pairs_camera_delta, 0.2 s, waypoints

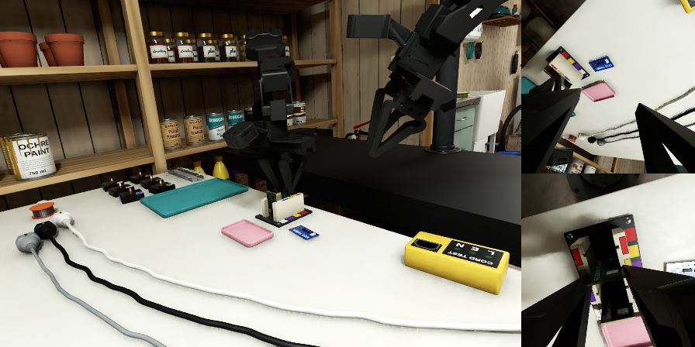R 45 29 614, 10 96 26, 63 14 -77, 27. L 157 -44 434, -41 78 47, -22 42 -88, 46. Camera 248, -9 -96 -26

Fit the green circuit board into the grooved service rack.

R: position x=+2 y=+3 z=+1 rotation rx=+0.3 ry=+0.0 rz=-0.1 grip=+23 | L: position x=+0 y=+0 z=+0 rotation rx=+0.0 ry=+0.0 rz=+0.1
